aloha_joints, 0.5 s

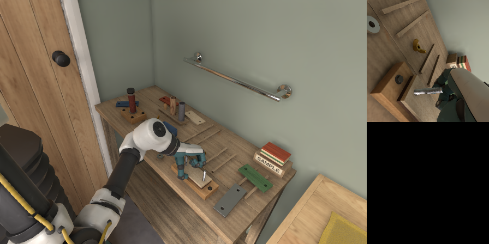R joints -10 26 111 -17 -78 30, 354 -458 33, -19 -41 -89, 88 -47 3, 33, tips 15 14 110, 15 81 110, 6 44 74, -10 39 65, -21 39 59. Torso joints 331. Base. Camera -97 -553 572, 77 24 -59, 33 -94 4
[-0.169, 0.454, 1.931, -0.301, -1.369, 0.528, 0.35, 0.015, 0.014, 0.110, 0.015, 0.081, 0.110, 0.006, 0.044, 0.074, -0.010, 0.039, 0.065, -0.021, 0.039, 0.059, 0.331, 0.000, 0.000, 0.000]

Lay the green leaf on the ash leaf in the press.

[-0.120, 0.565, 2.037, -0.190, -1.523, 0.520, 0.35, 0.016, 0.014, 0.110, 0.015, 0.081, 0.110, 0.006, 0.044, 0.073, -0.010, 0.040, 0.066, -0.021, 0.039, 0.060, 0.331, 0.000, 0.000, 0.000]
